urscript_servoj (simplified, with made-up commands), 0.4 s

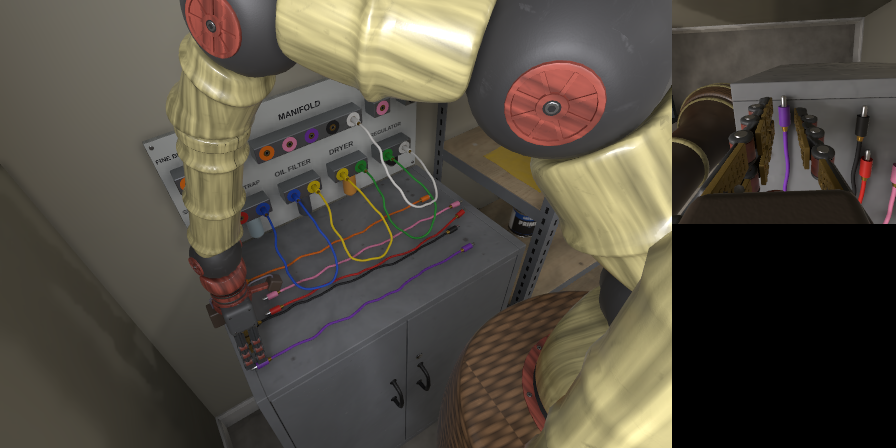R joints -43 38 32 87 15 23 -69, 426 403 60, -7 7 -100, 99 15 -6, 23. Torso joints 464. Base. Camera -45 309 781, 71 -19 -68, -36 -93 -11
servoj([-0.7443, 0.6666, 0.5645, 1.5223, 0.2553, 0.3971, -1.2078])
rq_move(211)
set_torso([0.464])
set_base([0.000, 0.000, 0.0000])

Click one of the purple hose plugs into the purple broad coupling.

servoj([-0.7085, 0.7030, 0.6095, 1.5064, 0.3081, 0.3349, -1.2949])
